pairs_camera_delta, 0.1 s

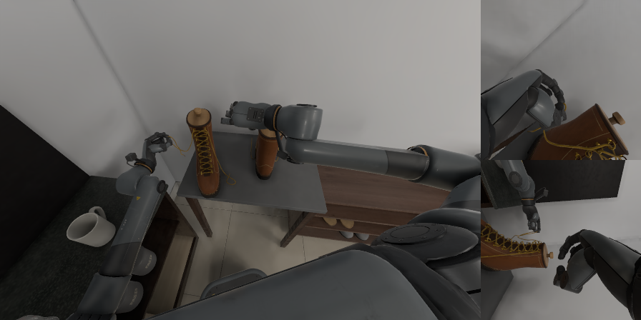R -15 -126 514, -31 -20 93, -93 -15 -34, 4, tips 17 32 107, 25 61 109, 6 44 75, -13 40 66. L -284 -92 644, 70 -54 47, 71 49 -50, 0, tips 17 -40 108, 24 -51 109, 6 -44 65, -13 -42 58. Base. Camera 630, 0 -65 -76

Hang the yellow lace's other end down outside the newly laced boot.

R: position x=+0 y=+0 z=+0 grip=+1 thumb thumb_x=+0 thumb_y=+0 thumb_z=+0 index index_x=+0 index_y=+0 index_z=+0 middle middle_x=+0 middle_y=+0 middle_z=+0 ring ring_x=+0 ring_y=+1 ring_z=+0 | L: position x=+23 y=+20 z=+22 thumb thumb_x=+0 thumb_y=-5 thumb_z=-2 index index_x=-1 index_y=+5 index_z=-3 middle middle_x=+0 middle_y=+0 middle_z=+0 ring ring_x=+0 ring_y=+0 ring_z=+0
